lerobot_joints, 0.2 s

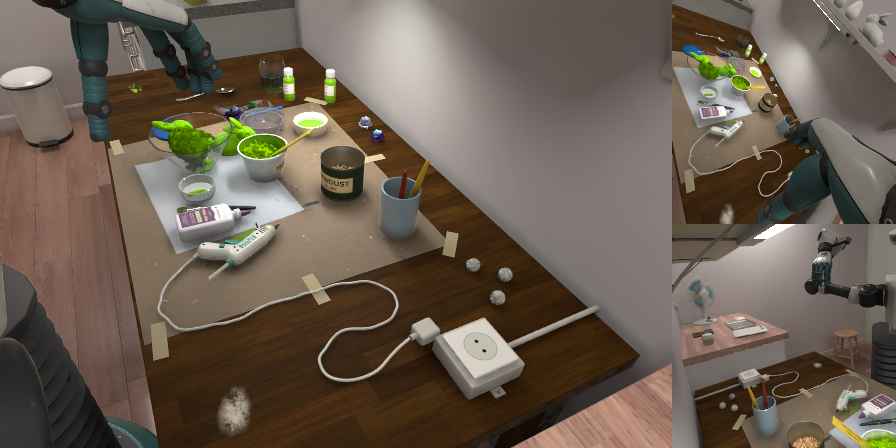R joints 73 109 132 122 -98 40, 260 -358 448, 1 1 -100, 100 1 1, 96, tips 15 -11 123, 21 105 125, 4 105 125, -13 105 122, -28 104 103. Torso joints 228. Camera -38 -723 662, 68 35 -65, 47 -88 1
{"j1.pos": 72.9, "j2.pos": 109.3, "j3.pos": 132.3, "j4.pos": 122.3, "j5.pos": -97.6, "j6.pos": 39.7, "grip.pos": 100, "thumb_x.pos": 15.0, "thumb_y.pos": -11.2, "thumb_z.pos": 123.3, "index_x.pos": 21.1, "index_y.pos": 104.6, "index_z.pos": 124.6, "middle_x.pos": 4.0, "middle_y.pos": 105.3, "middle_z.pos": 125.3, "ring_x.pos": -12.5, "ring_y.pos": 105.5, "ring_z.pos": 121.7, "little_x.pos": -28.1, "little_y.pos": 103.8, "little_z.pos": 102.6, "t1.pos": 227.5}

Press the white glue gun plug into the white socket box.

{"j1.pos": 67.5, "j2.pos": 114.5, "j3.pos": 132.3, "j4.pos": 121.8, "j5.pos": -89.8, "j6.pos": 38.0, "grip.pos": 83, "thumb_x.pos": 15.0, "thumb_y.pos": -1.2, "thumb_z.pos": 124.3, "index_x.pos": 21.1, "index_y.pos": 92.6, "index_z.pos": 125.6, "middle_x.pos": 3.9, "middle_y.pos": 93.3, "middle_z.pos": 125.3, "ring_x.pos": -12.5, "ring_y.pos": 93.5, "ring_z.pos": 121.7, "little_x.pos": -28.1, "little_y.pos": 95.3, "little_z.pos": 107.2, "t1.pos": 227.6}
